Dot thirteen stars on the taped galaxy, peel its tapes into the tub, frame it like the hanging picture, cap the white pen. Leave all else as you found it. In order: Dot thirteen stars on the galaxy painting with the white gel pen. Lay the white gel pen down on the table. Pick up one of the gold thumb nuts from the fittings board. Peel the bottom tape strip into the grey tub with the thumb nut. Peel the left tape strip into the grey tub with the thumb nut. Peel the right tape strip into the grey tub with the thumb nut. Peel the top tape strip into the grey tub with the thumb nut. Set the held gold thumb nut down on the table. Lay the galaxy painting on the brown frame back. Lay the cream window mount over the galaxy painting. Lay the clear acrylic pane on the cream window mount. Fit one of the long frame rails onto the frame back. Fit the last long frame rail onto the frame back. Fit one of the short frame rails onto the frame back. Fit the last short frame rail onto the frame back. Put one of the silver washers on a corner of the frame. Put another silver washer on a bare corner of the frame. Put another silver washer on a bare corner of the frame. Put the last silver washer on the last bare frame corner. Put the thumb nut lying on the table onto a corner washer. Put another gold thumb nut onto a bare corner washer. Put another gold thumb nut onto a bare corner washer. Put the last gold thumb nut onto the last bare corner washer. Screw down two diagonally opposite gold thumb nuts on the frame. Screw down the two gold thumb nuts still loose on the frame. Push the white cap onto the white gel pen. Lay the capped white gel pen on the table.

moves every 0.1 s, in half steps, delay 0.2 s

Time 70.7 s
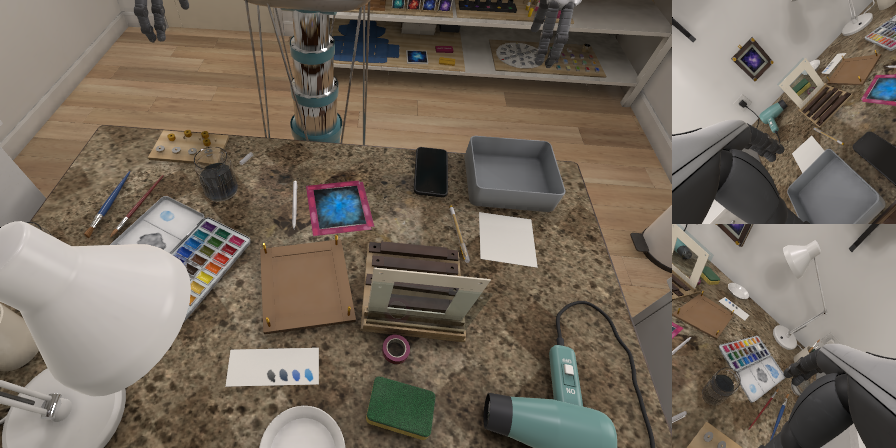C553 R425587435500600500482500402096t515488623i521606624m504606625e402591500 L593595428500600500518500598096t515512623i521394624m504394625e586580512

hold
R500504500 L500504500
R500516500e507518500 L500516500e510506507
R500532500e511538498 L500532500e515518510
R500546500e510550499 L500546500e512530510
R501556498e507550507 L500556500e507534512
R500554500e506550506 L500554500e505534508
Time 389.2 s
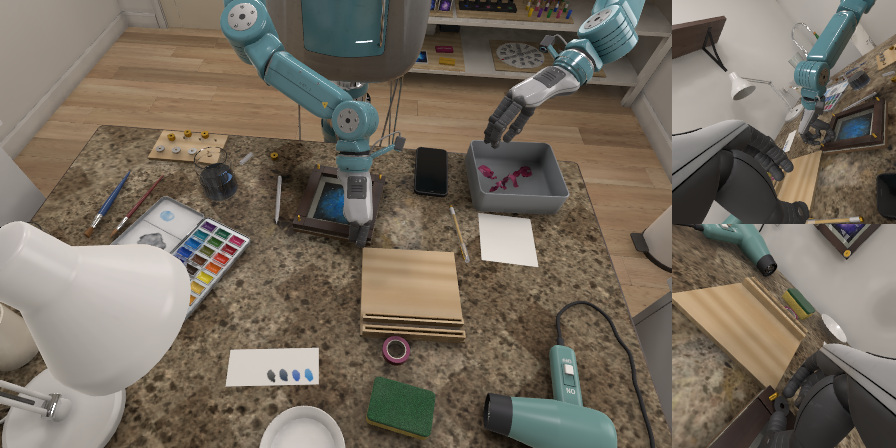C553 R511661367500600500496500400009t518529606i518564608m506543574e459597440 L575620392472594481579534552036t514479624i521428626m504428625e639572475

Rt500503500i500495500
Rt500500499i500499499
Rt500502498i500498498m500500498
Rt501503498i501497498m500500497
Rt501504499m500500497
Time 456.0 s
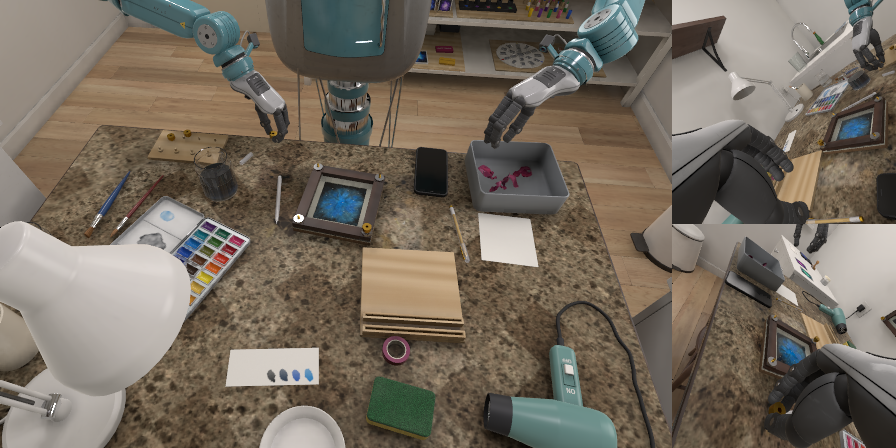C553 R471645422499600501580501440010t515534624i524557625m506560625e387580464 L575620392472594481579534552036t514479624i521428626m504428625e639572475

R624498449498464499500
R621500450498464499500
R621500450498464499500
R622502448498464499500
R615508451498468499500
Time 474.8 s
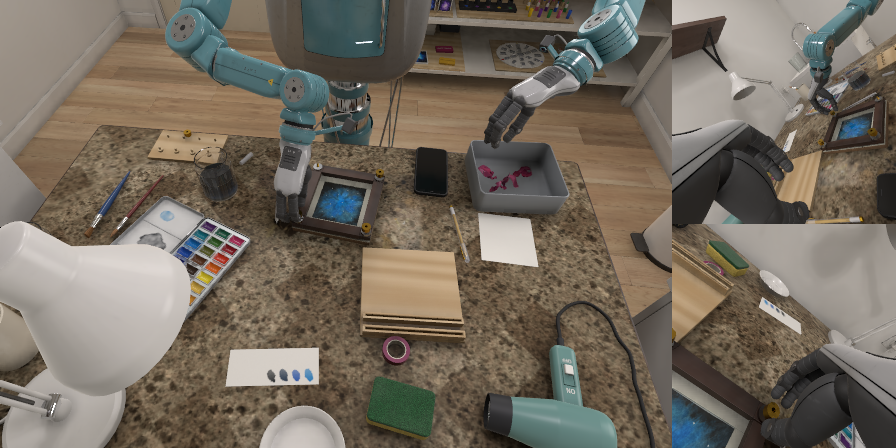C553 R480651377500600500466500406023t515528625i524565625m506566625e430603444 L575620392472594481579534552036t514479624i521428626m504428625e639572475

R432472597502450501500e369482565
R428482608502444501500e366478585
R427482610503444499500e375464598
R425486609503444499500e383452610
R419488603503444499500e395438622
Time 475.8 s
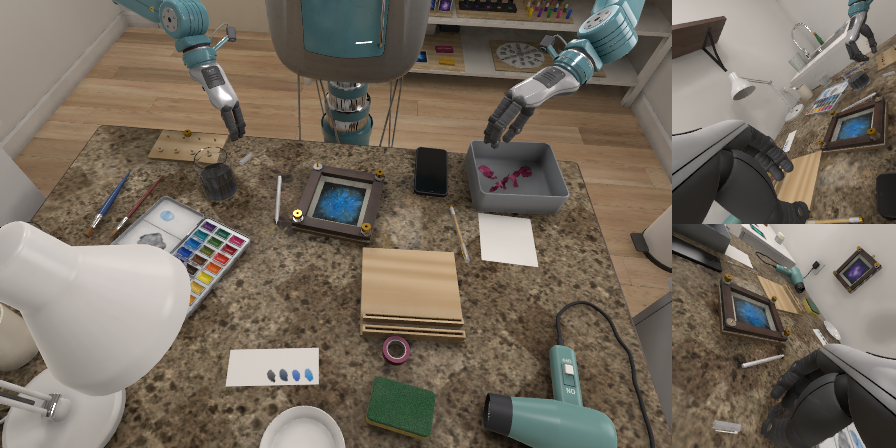C553 R438641426499600500558501419023t515528625i524565625m506566625e373579495 L575620392471594481578534552036t514479624i521428626m504428625e639572475

R407514552500456500500
R406516549500456500500
R402524551502452501500
R407530552500452500500
R438544536500466500500
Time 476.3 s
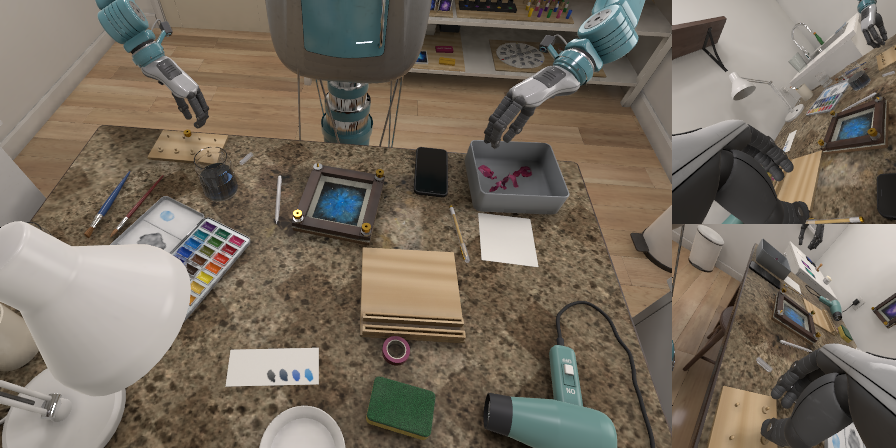C553 R413645440499600500586501449023t515528625i524565625m506566625e371568511 L575620392471594481579534552036t514479624i521428626m504428625e639572475

R472550518500484500500
R492536505
hold
hold
hold
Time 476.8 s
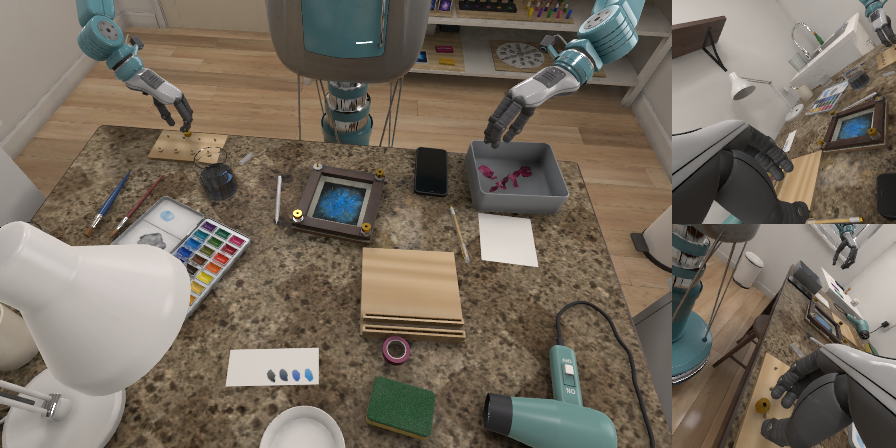C553 R404654444500600500593500463023t515528625i524565625m506566625e371570510 L575620392472594481579534552036t514479624i521428626m504428625e639572475

hold
R509508501
R517514504
R518524505
R513528501
R507524500
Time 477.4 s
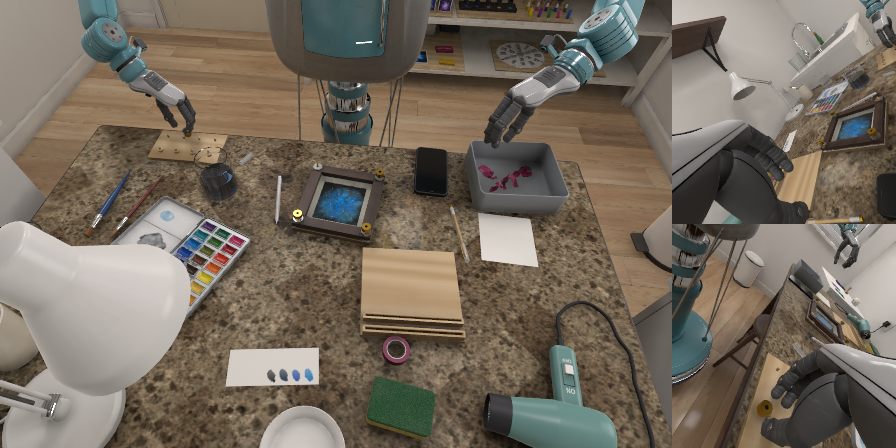C553 R406656445500600500593500463023t515528625i524565625m506566625e371571510 L575620392472594481579534552036t514479624i521428626m504428625e639572475

R503516499
R502508501
hold
R500500500
hold
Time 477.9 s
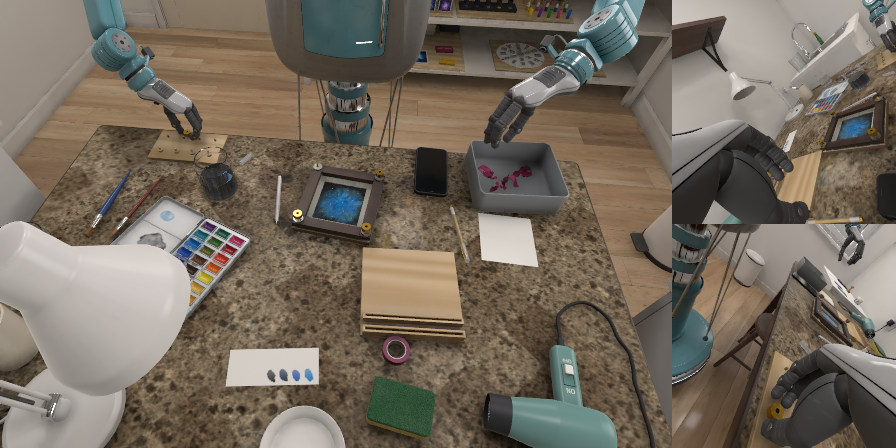C553 R408661445500600500593500462023t515528625i524565625m506566625e371573508 L575620392472594481579534552036t514479624i521428626m504428625e639572475

Rt500504500i500498500m500497500
Rt500506500i500496500m500495500
Rt500506500i500496500m500495500
Rt500506500i500496501m500495500
Rt500506500i500496501m500495500
Rt500501500i500494500m500499500
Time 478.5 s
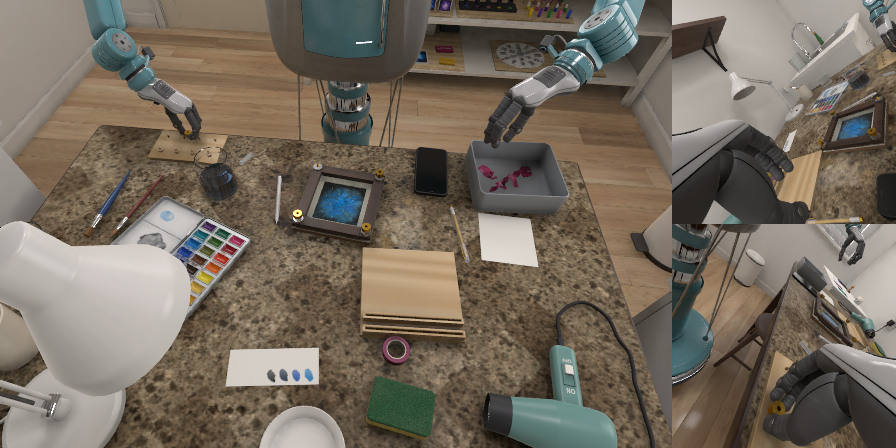C553 R408661445500600500593500463014t515533625i524562625m506561626e371573508 L575620392472594481579534552036t514479624i521428626m504428625e639572475

Rt500505498i499497499m500498499
Rt500509497i499497498m500496498
Rt501513496i499497498m500495498
Rt501509497m500496498
hold
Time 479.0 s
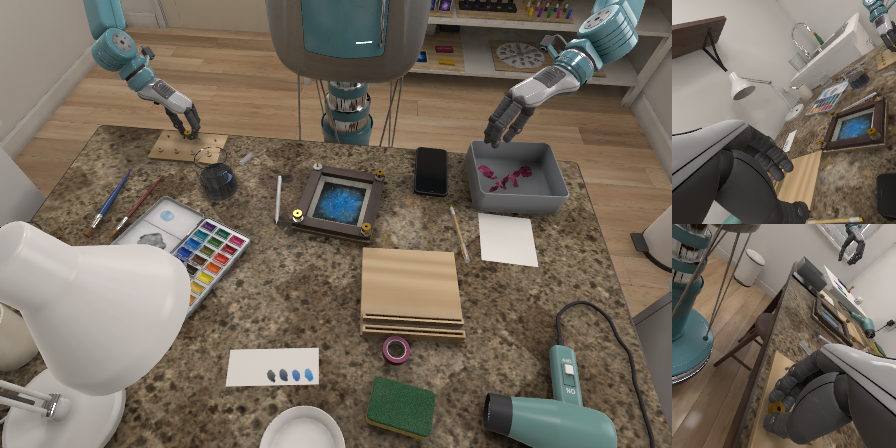C553 R408661445500600500593500463010t515534625i524560626m506560626e371573508 L575620392472594481579534552036t514479624i521428626m504428625e639572475

Rt500508498
hold
hold
R500494500i499495498
R500484500t499509497
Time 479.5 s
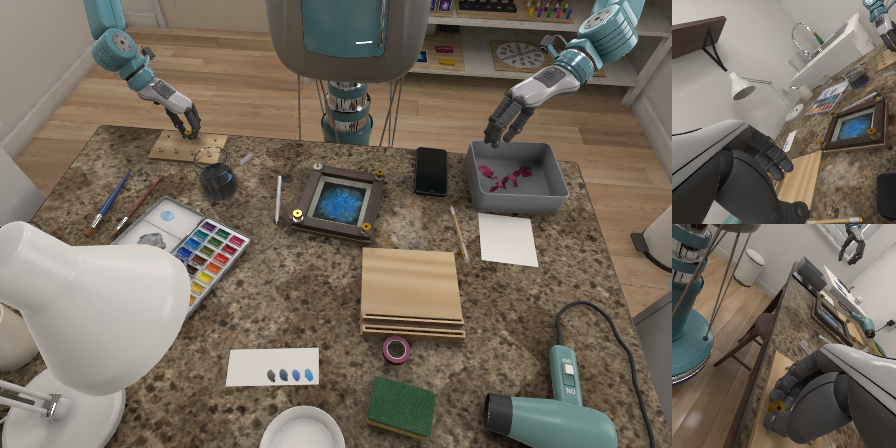C553 R408661445500600500593500463010t516535625i524560626m506559625e371573508 L575620392472594481579534552036t514479624i521428626m504428625e639572475

R501466498m500496498
R507448497
R531436485500496500500t500510497
R562434471501494498500
R588456459501492498500m500495498
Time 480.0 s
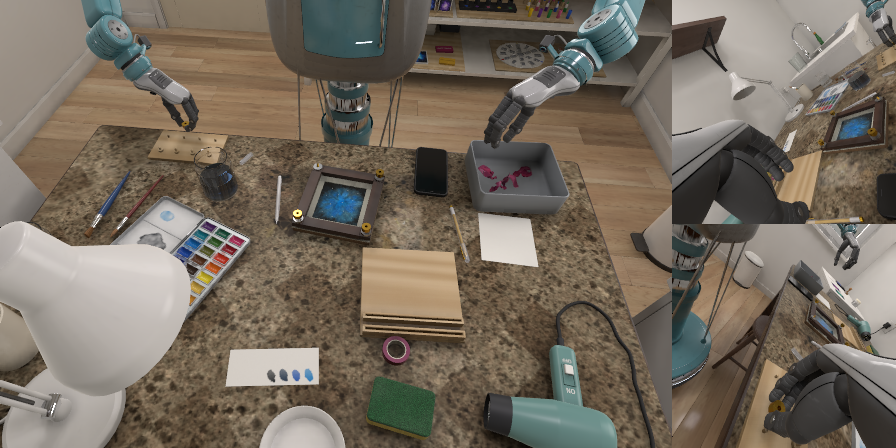C553 R409652444500600500593500463009t516535625i524560625m506560625e371570510 L575620392472594481579534552036t514479624i521428626m504428625e639572475

R601482454500490500500
R606498450498490499500e512540415
R608500448498490499500t500511497i499495499e519540408
R608498448500490500500
R608500451500490500500
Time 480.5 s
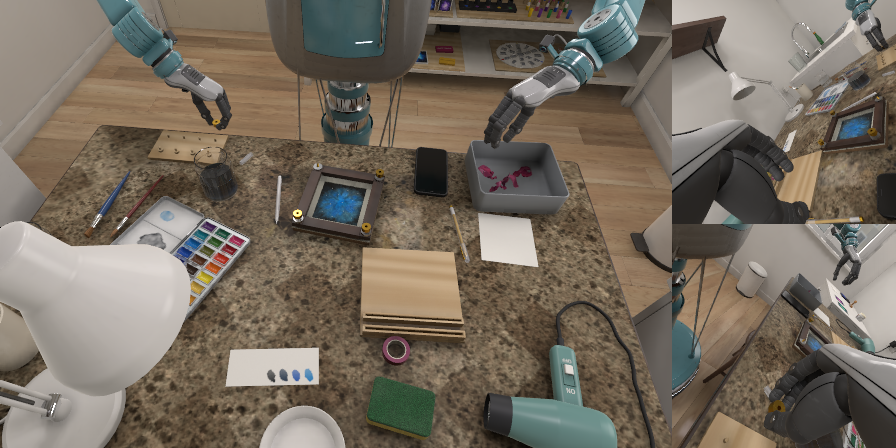C553 R434645433500600500596500471009t516535625i524560625m506560625e372576498 L575620392472594481579534552036t514479624i521428626m504428625e639572475

R608500451500490500500
R608500451498490499500
R608500451498490499500
R608500451500490500500e573520409
R606504450500490500500e580514414
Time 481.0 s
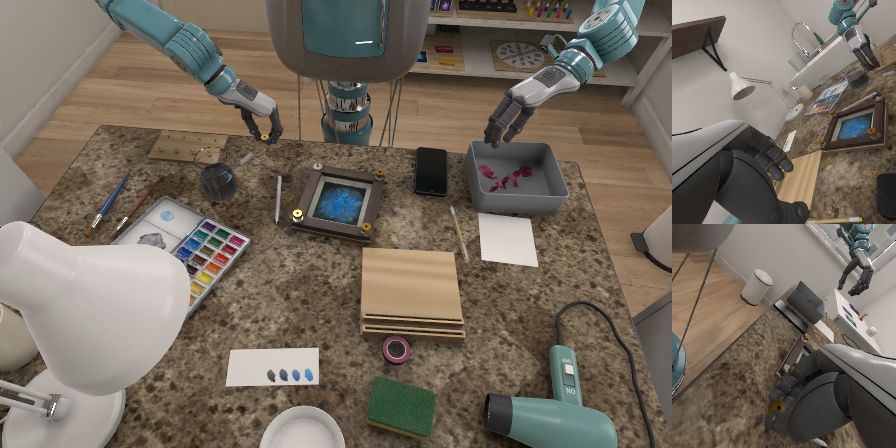C553 R466645419500600500598500481009t516536625i524560626m506560625e388589467 L575620392472594481579534552036t514479624i521428626m504428625e639572475

R601510454498490499500
R571526467
R537536483498498499500
R510528495
hold
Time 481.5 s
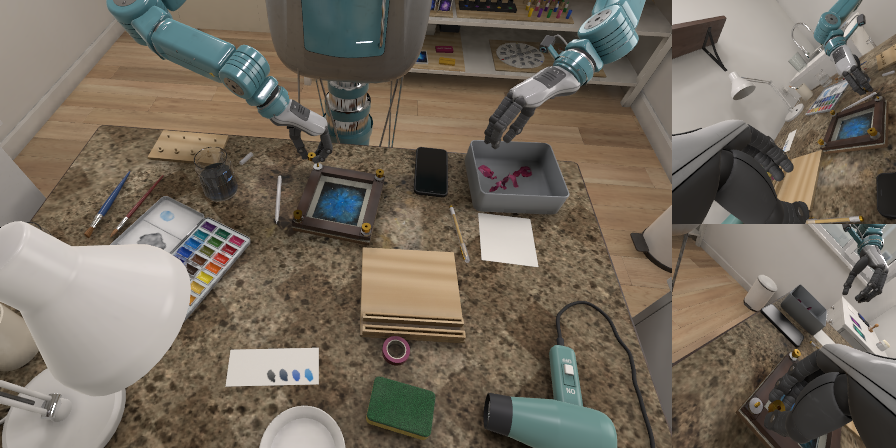C553 R487649410499600500599501487009t516536625i524560626m506560625e404593452 L575620392472594481579534552036t514479624i521428626m504428625e639572475

hold
hold
R503502509
R506502516
R508504517
R506506513
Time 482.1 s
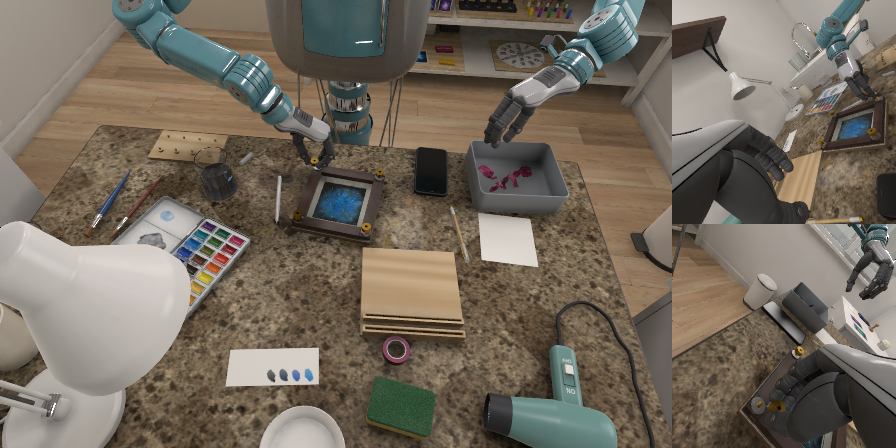C553 R488651411500600500599500487009t516536625i524560626m506560625e405595452 L575620392472594481579534552036t514479624i521428626m504428625e639572475

R505508508
R502508504
R502506501
R500504500
R498502499
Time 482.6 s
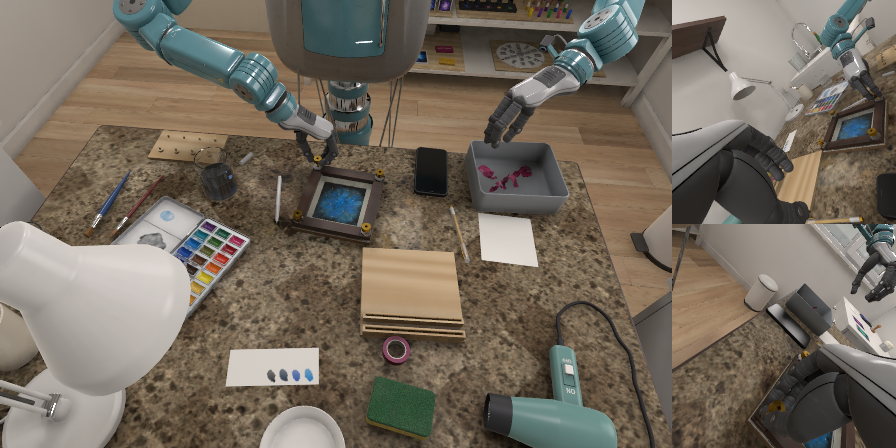C553 R489653413500600500599500487009t516536625i524560626m506560625e405596452 L575620392472594481579534552036t514479624i521428626m504428625e639572475

R498502499
R498504499
R500504500
R502504501
R502504501
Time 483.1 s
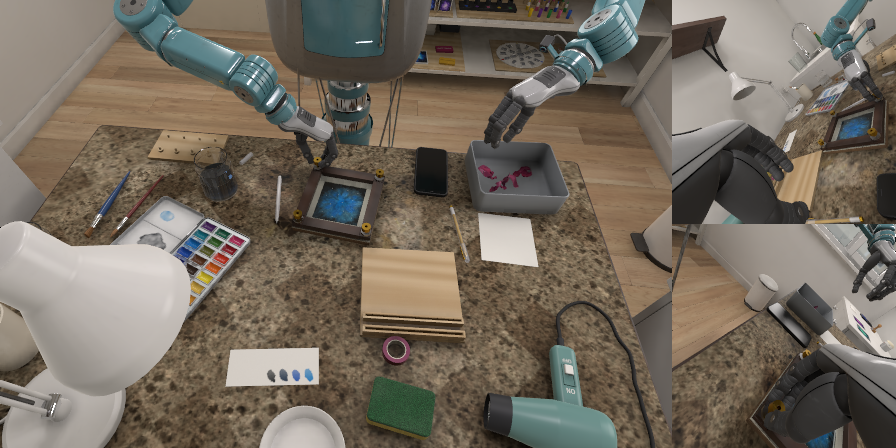C553 R489654413500600500599500487009t516536625i524560626m506560625e405596452 L575620392472594481579534552036t514479624i521428626m504428625e639572475

hold
R500500500
R500500500
hold
Lt501500501
Lt501504501i500495500m500498500
Lt500513502i501484501m500489501
Lt500524501i502475501m501478502
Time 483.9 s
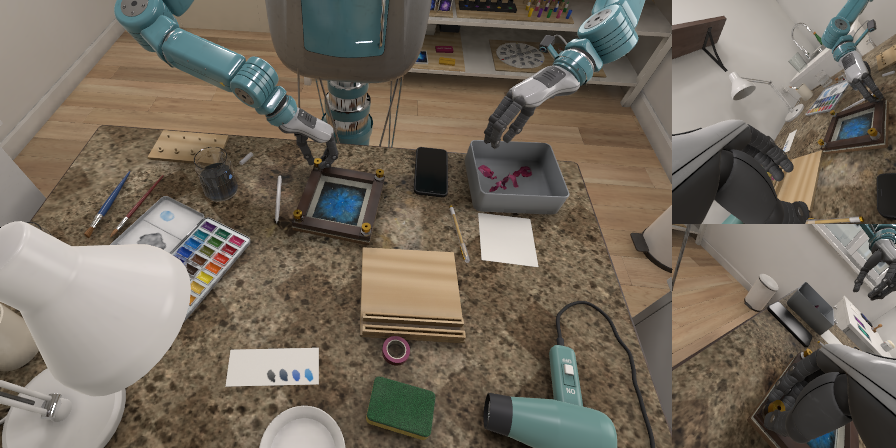C553 R489654413500600500599500487009t516536625i524560626m506560625e406597452 L575620392472594481579534552037t515479624i521428626m504428625e639572475

Lt500528498i502476499m502472500
Lt501520497i502483497m502477499
Lm501487498
hold
hold
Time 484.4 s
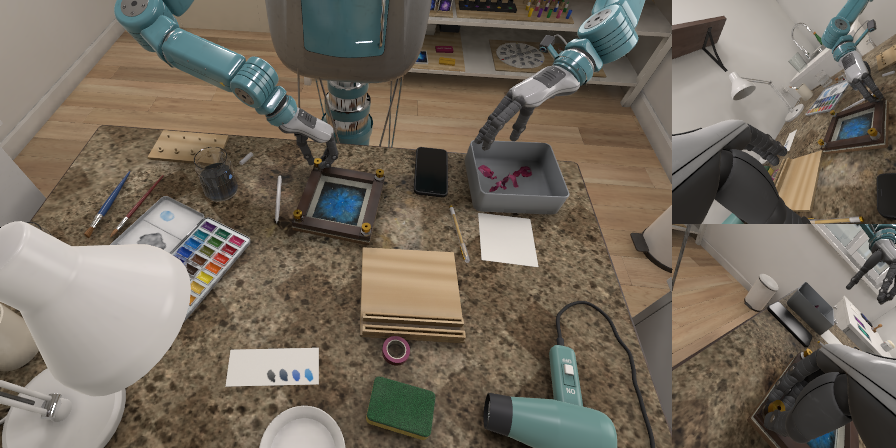C553 R489654413500600500599500487009t516536625i524560626m506560625e406597452 L575620392472594481579534552096t515510624i524397625m506397626e639572475

R499502502502536501500 L480508494504484498500t500498501i500503501m500502500
R501502503502570501500e485530531 L461516487508468498500t499493501i500509501m500508500
R501502503498572499500 L450518485507462500500t499489501i500512501m500512500
R499502502498558499500 L448518485508462498500t500487501i500510500m500512500
R500502500500550500500 L449518483508460498500i500509499m500512500
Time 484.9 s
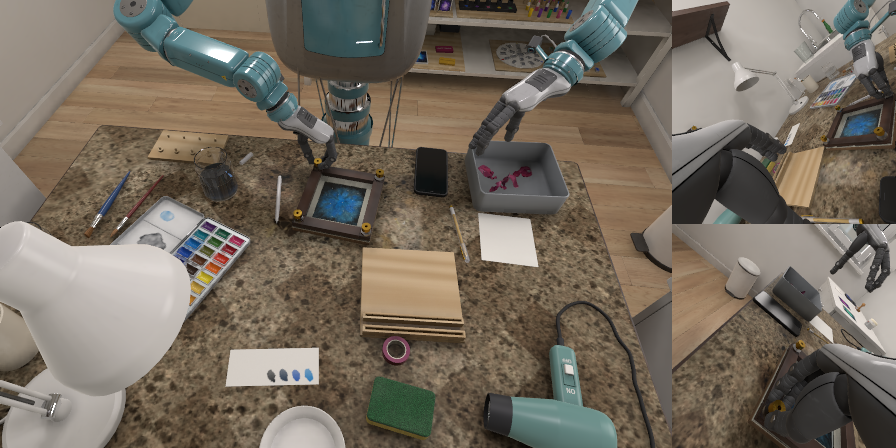C553 R489654413499600500593501464009t515536625i524560626m506560625e404599455 L571622391475595481573532561096t515510624i524399626m506397625e638575474

R500502500500550500500 L448520481510456499500i500509500m500512500
R500500500500564500500 L433528475513444499500t500497498i500510500m500512500
R502502501500582500500 L415534466514428497500t500493499i500511500m500512500
R502502501500594500500t502510497i498494498 L402536460514420497500t500491500i500511500m500512500
R500500500500596500500e571550501 L399536461517418496500t500489500i500512500m500512500
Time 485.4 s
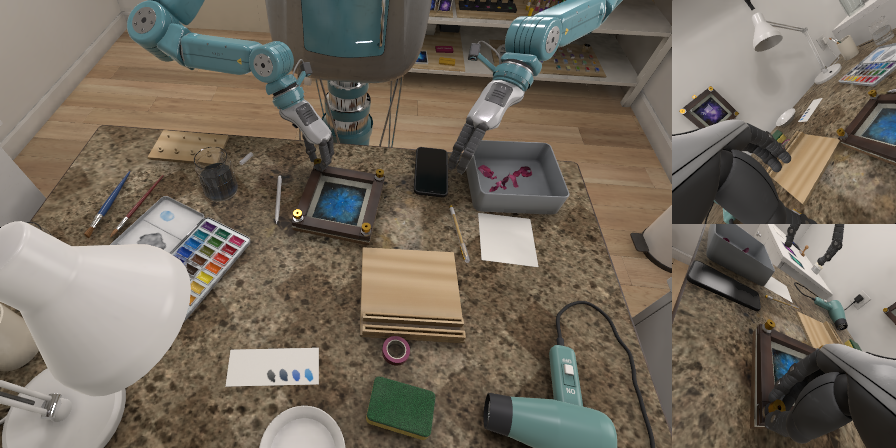C553 R489654413500600500563500422009t515536625i524560626m506560625e406608460 L556628386483597482543523587064t516496625i524416626m506417625e630593464

R500502500500594500500e577536488 L400538464518418498500t500489500i500506500m500505500
R502502501500590500500 L399538465518418495500t500490500i500507500m500506500
R502500501500560500500 L400540466518422495500t500489500
R501500503499524502500 L406538468517426496500t500496499i500505499m500504499
L425540475514440497500t500499500i500501500m500501500
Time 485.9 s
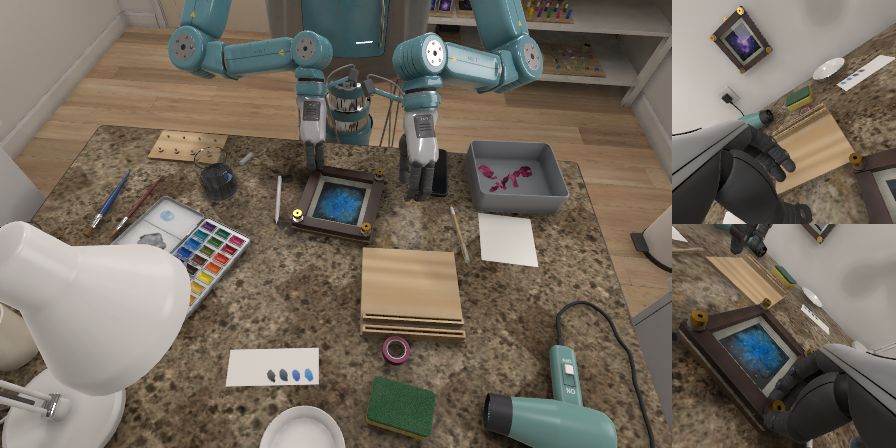C553 R489655413500600500483500401009t516536625i524560626m506560625e425620460 L531638376495599490473508596035t515481625i524431626m506431626e586616440

Rt500509497i499494498m500496499 L449542483509458497500t500498499i500501499m500501499
L475534491504478498500t500488498i499505499m500505499
Lt500497500i500499500m500499500
Rt500507498i499495499
Ri499495498 L500502500500500500500m500497501
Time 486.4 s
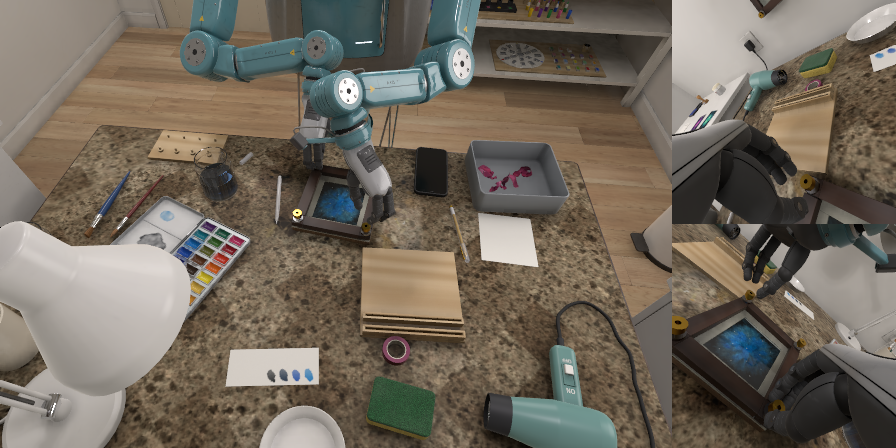C553 R489654413500600499472499404009t516536625i524560626m506560626e428621460 L514647370500600500432500573022t516473624i524436625m506435625e553612435

hold
hold
R501500498t500506498m500497499 L502512489
R499498497501498498500t500503499i500498499m500498499 L501524479e495488492
R499498497501496498500t501500500i500501500m500501500 L501528484
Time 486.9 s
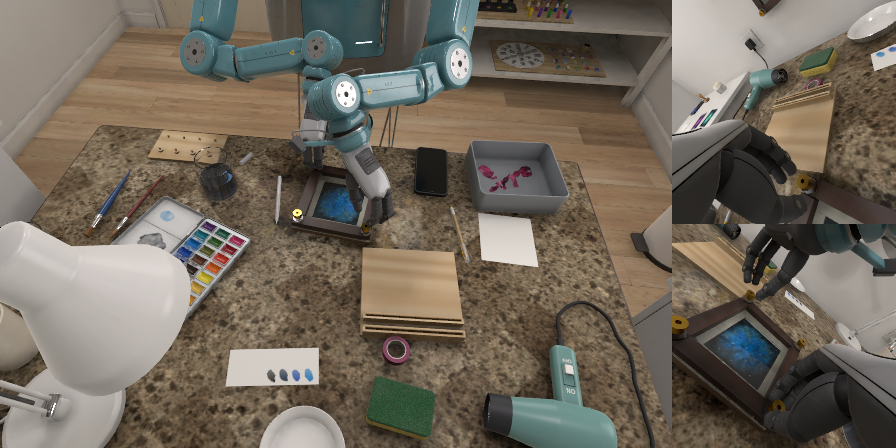C553 R489654413500600500473499404009t516536625i524560625m506560626e428621460 L514648370500600500432500573024t515473624i524434625m506434625e553612435

R501498498500486500500t500499500e484490495 L502524494500500500500
R501498498500450500500t500499500i500502500m500502500 L500516500
R499500497500414500500t500498500i500503500m500503500
R497500501500396500500t500497500i500505500m500504500e407448504
R499500502500392500500t499493499i500505500m500505500
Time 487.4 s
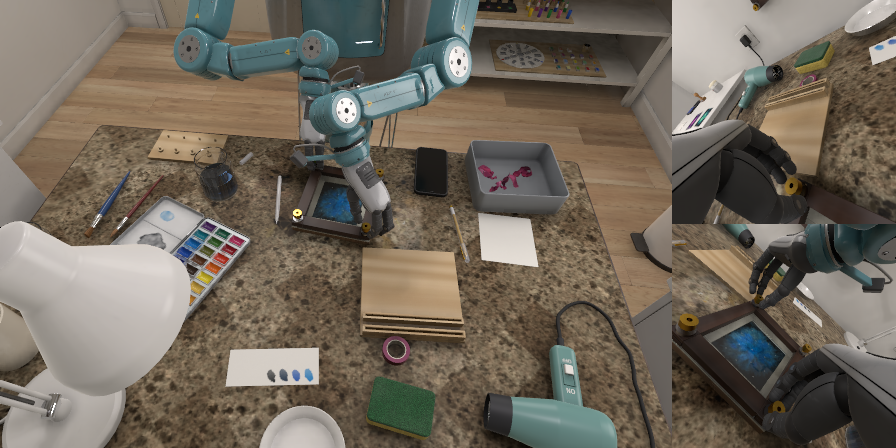C553 R490654413500600500498500400014t517533625i524562625m506562626e418617460 L514654367500600500432500573024t515473624i524434625m506434625e552611434

R500500500501390498500t499494499i500503500
R498500499501390498500t499497499
R498498499501398498500t499500500e474424466
R499498497501406498500i499500500
R498498496501410498500
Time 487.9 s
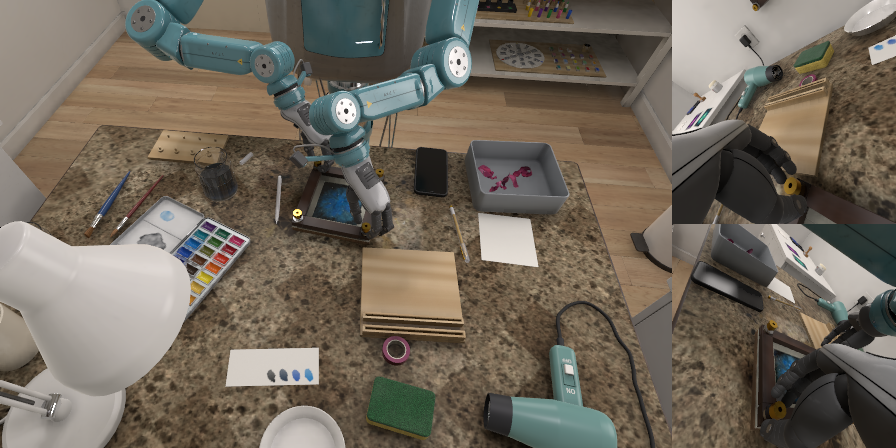C553 R489655413499600500582501443025t516527624i524567625m506567626e404600456 L514654367500600500432500573024t515473624i524434625m506434625e552611434

R499500497501410498500m500499500
R501500498501406498500
R503498499500398500500
R503498499500406500500
R502498501501444498500
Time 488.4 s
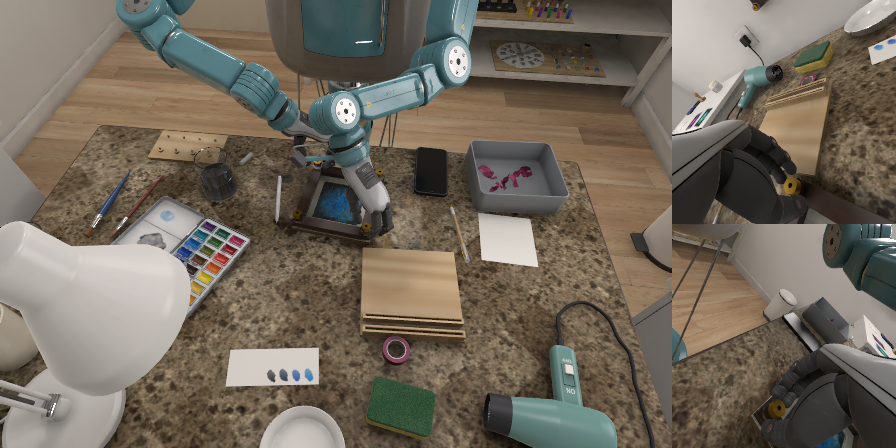C553 R489655413499600500599501514024t515527624i523567625m506566626e410595448 L514654368500600500432500573024t515473624i524434625m506434625e552611435

hold
hold
R500500500499500502500
hold
Rt500501500m500498500 Lt500498500i500501500m500501500
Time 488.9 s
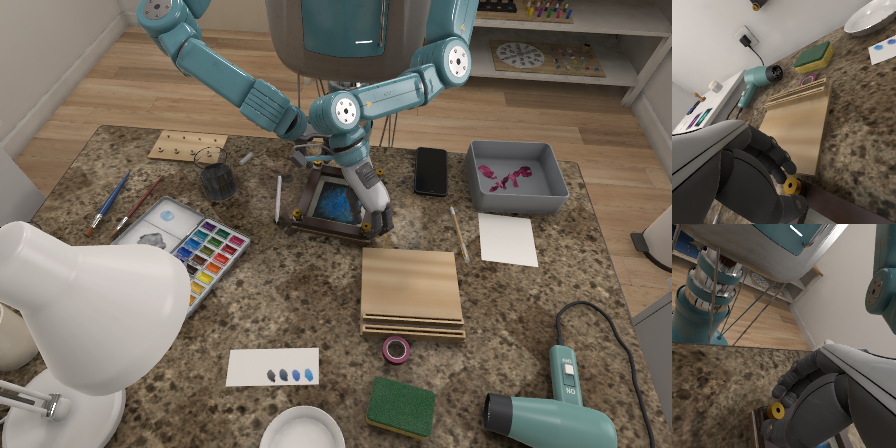C553 R489654413500600501584499555024t515527624i523567625m506566626e420594443 L514654368500600500432500573024t515473624i524434625m506434625e552611435

R500500500500502500500t500505500i500496500m500494500 L500500500500502500500t500495500i500505500m500505500
R500502500500504500500 L500500500500504500500t500495500m500505500
R500502500500506500500t500505500i500496500m500494500 L500500500500506500500t500495500i500505500m500505500
R500500500500506500500t500504500i500496500m500494500 L500500500500506500500t500496500i500505500m500505500
R500500500500508500500t500502500i500496500m500494499 L500500500500508500500t500498500i500505500m500505500
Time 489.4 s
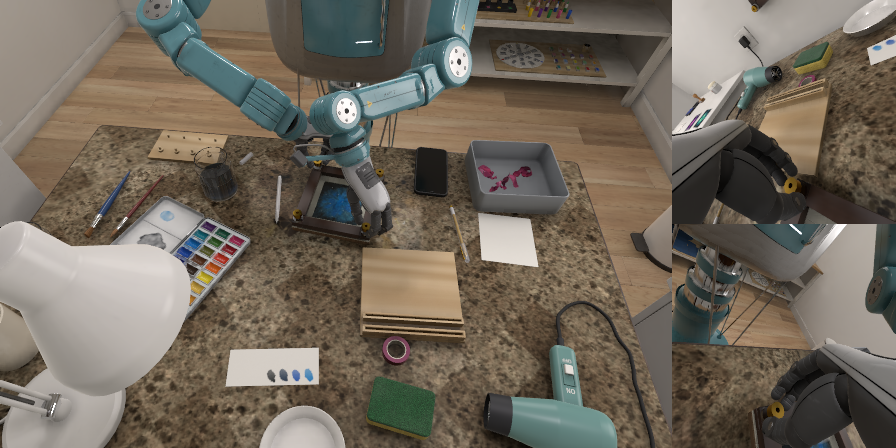C553 R489654413500600500585500553016t515531624i523563625m506561626e419595444 L514654367500600500433500574016t515468624i524438625m506438626e553611435

R500500500500510500500t500499500i500495500m500499499 L500500500500512500500t500501500i500501500m500506500
R498500499500538500500i500495500 L500502500502540501500t500496499i499502499m500502499
R498502499500578500500t500502499i500499500m500498499e439496532 L500502500502576501500t500490497i499504498m500503497
R497500501500598500500t501508498i499498499m500495498 L501500503500596500500t501487496i499506498m500503497
R499500502498600499500t501513497i499496498m499492498e445524548 L501500503500600500500t500490497i499505498
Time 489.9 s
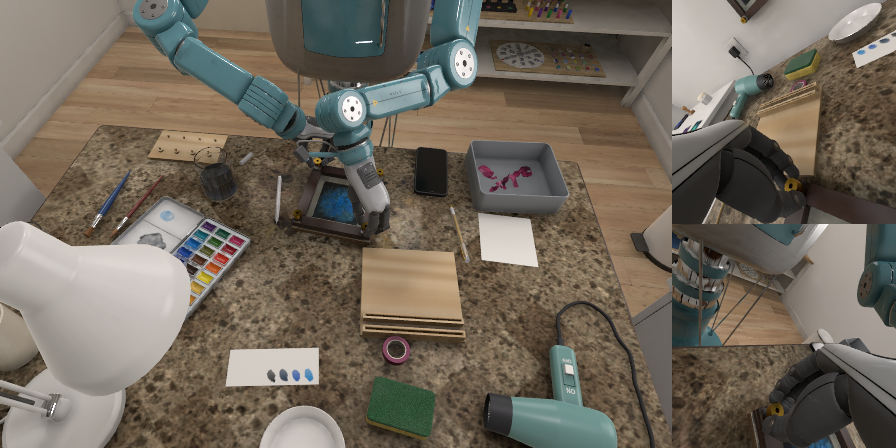C553 R489654413499600500594500533013t515531625i524559626m507559626e412595447 L514654367500600501452500588011t516467625i524441625m506443626e562614435

R502500504498600499500t502516495i499494497m499491496e469568563 L500500500502600501500t500489497i499506498m500504498
R501500503499604497500i499494498e494586565 L501500498502604501500t500488496i499507498m500505498
R500500500500606500500 L503500499501604503500
R500500500500604500500t502514496 L503500499501600503500i498507498
R503498499498600499500t501513496 L501500498501598503500
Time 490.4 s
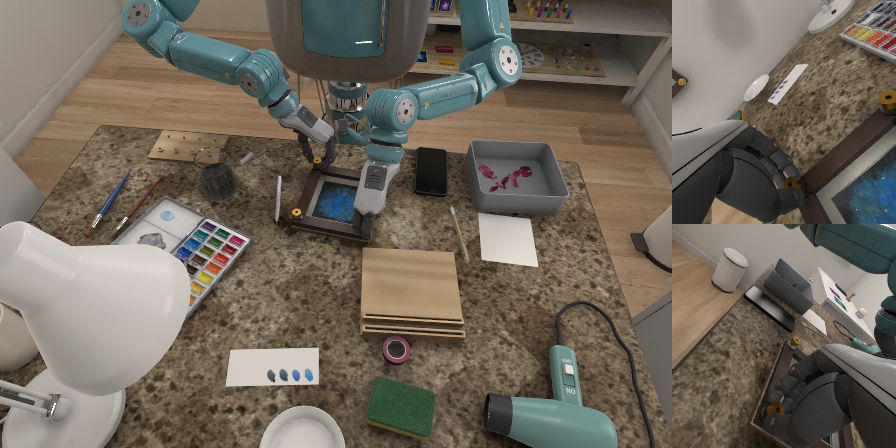C553 R489654413500600501583501445009t515534624i524559625m506557625e406608461 L514654368501600500542499591009t516465624i524441625m506442625e582611435

R503498499498596499500 L501500498502596501500e494456470
R503500499499594502500 L502500497502592501500
R501498498499590502500 L502500497500588500500
R500498500499584502500 L501498498499584502500
R502500501499568502500 L498498499499568502500
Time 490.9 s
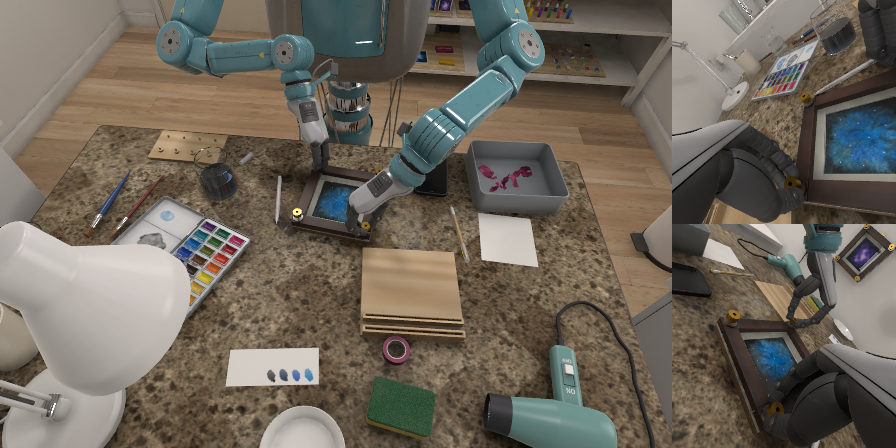C553 R489654413500600500510500401009t515533624i524558625m506557625e422622464 L515654367501600501596499527009t516465624i524440626m506442625e578601427

R502498501499538502500 L497498501500538500500
R502498501
R500500500500502500500 L500498500
hold
R502498501t500508498i499496499m500496499 Lt499493498i499505499m500503499
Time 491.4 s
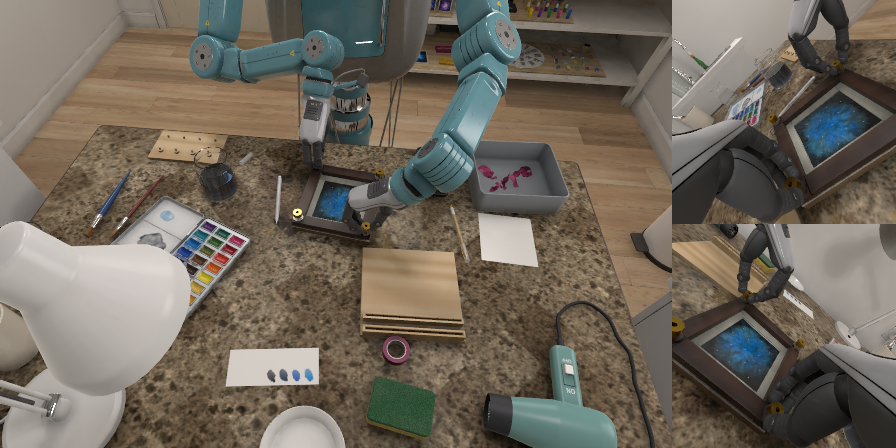C553 R489654413500600500471500404009t515533624i524558625m506557625e431625465 L514654367500600500599500488009t516465624i524441626m506442625e568596424

R502498501502496501500t500501500i500499500m500499500 L501498503500498500500t500499500i500501500m500501500
R503500502502494501500t500499500i500501500m500501500 L502500504500494500500t500501500i500499500m500499500
R502500501500492500500t500499500i500502500 L501500503500492500500t500501500i500498500m500498500
R502500501500478500500t500498500i500502500m500502500e475490498 L500500500500478500500t500501500i500498500m500498500e533508507
R500500500500446500500t500498500i500503500m500503500 L502502501500446500500t500502500i500497500m500497500
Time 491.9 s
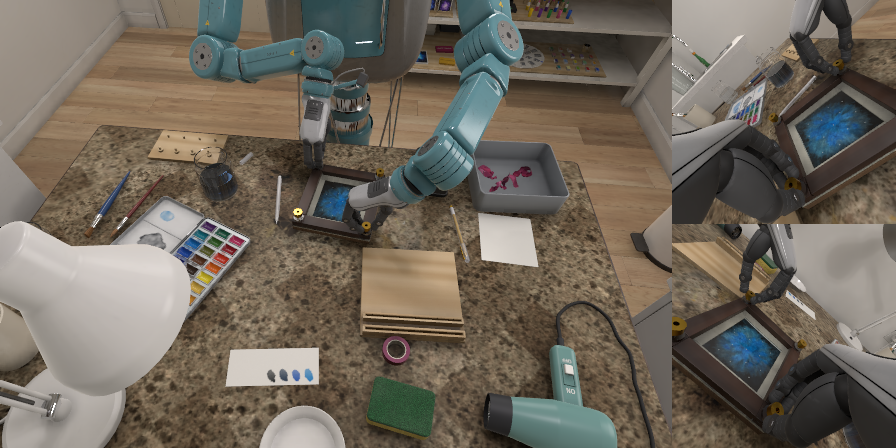C553 R490654413500600500474500403013t515531625i524560626m506558626e431625465 L515654368500600500600500491012t516467624i524439626m506441625e570597424

R500500500500420500500t500495500i500505500m500508500 L501502503500420500500t500505500i500495500m500494500
R499500502500408500500t500497500i500505500m500508499e415458499 L501500503500410500500e566532531
R497500501500408500500m500505500 L499498502500408500500t499503500
R497500501501406498500m500501500 L497498501499406502500
R498500499501404498500 L497500501499404502500m500499500
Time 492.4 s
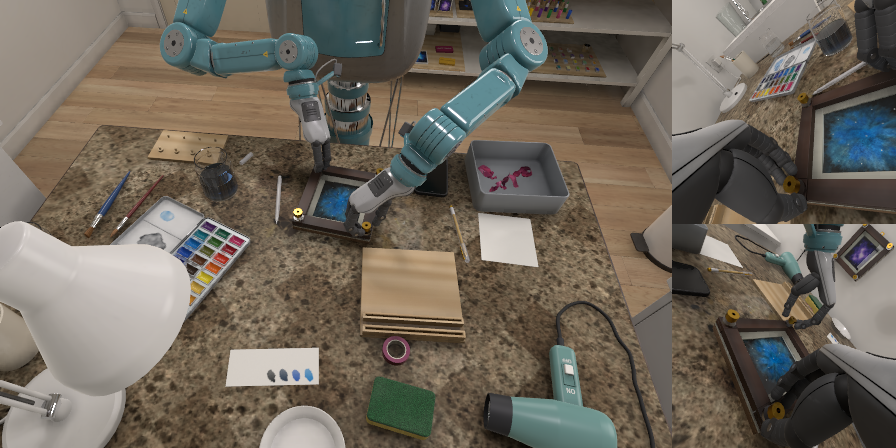C553 R490654414499600500540500409024t515527625i524566626m506567625e413616464 L515654368501600501584499555023t516472624i524434626m506435625e585603431

R498500499501402498500 L498500499500400500500
R499500497501400498500e481436459 L498500499500400500500
R498498496501402498500 L498500499498400499500
R498498496501402498500 L498500499498400499500
R501500498501400498500 L500500500501398498500
